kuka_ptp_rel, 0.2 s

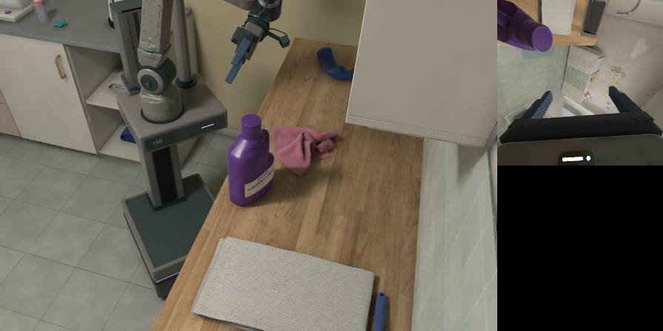R joints -44 5 -6 98 -63 89 -11, 498 94 418, 48 -75 -44, 58 -10 81, 110. Torso joints 548. Camera 1472 -362 1092, -64 33 -69, 46 89 -1

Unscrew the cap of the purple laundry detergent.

PTP_REL {A1 -0.23, A2 2.09, A3 -0.15, A4 -1.42, A5 1.85, A6 0.03, A7 16.05}
